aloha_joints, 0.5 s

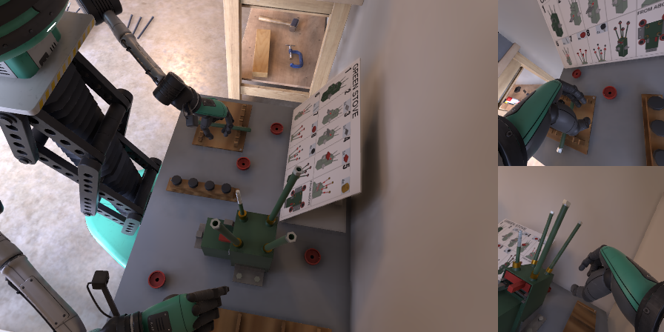R joints -7 17 28 75 111 -60 -88, 443 -366 230, 59 49 -64, 68 14 72, 20, tips 15 23 124, 15 71 125, 7 43 74, -10 40 66, -21 39 60. L joints -7 13 -40 99 -29 -73 85, 342 81 110, 4 -11 -99, -82 -57 4, 28, tips 15 -25 124, 24 -68 125, 7 -68 126, -10 -40 66, -22 -39 60. Torso joints 446. Base. Camera 511 -445 883, -7 49 -87, 99 17 2
[-0.127, 0.226, -0.703, 1.732, -0.505, -1.277, 1.486, 0.29, 0.015, -0.025, 0.124, 0.024, -0.068, 0.125, 0.007, -0.068, 0.126, -0.010, -0.040, 0.066, -0.022, -0.039, 0.060, -0.126, 0.298, 0.481, 1.313, 1.941, -1.039, -1.528, 0.20, 0.015, 0.023, 0.124, 0.015, 0.071, 0.125, 0.007, 0.043, 0.074, -0.010, 0.040, 0.066, -0.021, 0.039, 0.060, 0.446, 0.000, 0.000, 0.000]

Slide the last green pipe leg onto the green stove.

[-0.122, 0.217, -0.546, 1.662, -0.352, -1.502, 1.930, 0.29, 0.015, -0.025, 0.124, 0.024, -0.067, 0.125, 0.007, -0.068, 0.126, -0.010, -0.040, 0.066, -0.022, -0.039, 0.060, -0.126, 0.298, 0.481, 1.313, 1.941, -1.039, -1.528, 0.21, 0.015, 0.023, 0.124, 0.015, 0.071, 0.125, 0.006, 0.044, 0.074, -0.010, 0.040, 0.066, -0.021, 0.039, 0.060, 0.446, 0.000, 0.000, 0.000]
